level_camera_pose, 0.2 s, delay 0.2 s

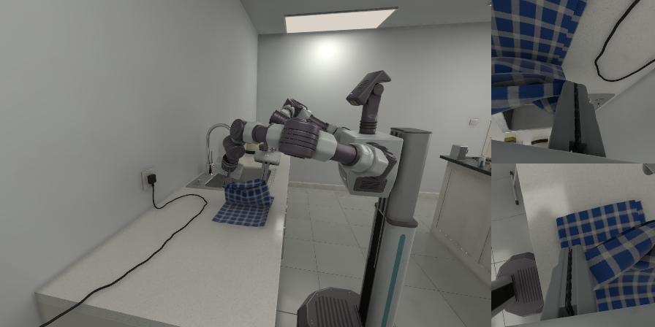R 74 316 882, -21 85 -49, -97 -12 22, 2. L -91 344 904, -21 85 47, -95 -29 10, 2. Camera 1387, 0 26 97, 100 -1 0
R519579471479585451403488522002 L477586476479585547405471510002

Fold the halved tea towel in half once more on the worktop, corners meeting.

R525566485477583449403487523000 L483569494486584552403477511000
